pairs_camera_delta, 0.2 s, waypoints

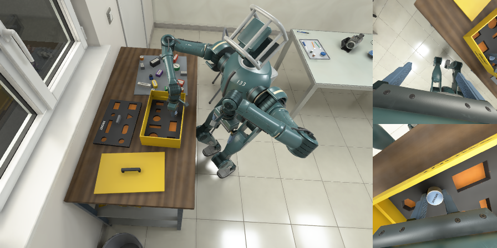R -78 -73 1352, -4 58 82, -30 77 -56, 37. L 161 31 945, -4 57 82, -49 -72 48, 110. Base. Camera 1107, 4 -57 -82

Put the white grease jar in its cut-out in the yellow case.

R: position x=+0 y=+0 z=+0 rotation rx=-0.1 ry=-0.1 rz=+0.0 grip=+10 | L: position x=+0 y=+0 z=+0 | base forward=+0 left=+0 turn_left=+0.0
